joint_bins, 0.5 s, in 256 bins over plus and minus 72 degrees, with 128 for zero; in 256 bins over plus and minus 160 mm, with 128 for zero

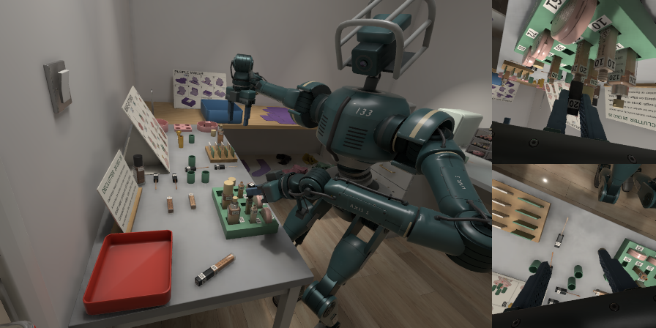R joints 105 81 -78 127 109 -109 30, 309 -330 1031, 0 0 -100, -34 94 0, 68. L joints 70 44 -83 116 83 -32 -10, 434 -17 919, 21 -83 -52, 97 25 0, 17. Torso joints 337. Base. Camera 829 479 1305, -53 -73 -43, -84 54 11

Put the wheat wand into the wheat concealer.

128 128 128 128 128 128 128 157 127 128 128 128 127 129 128 28 128 128 128 128
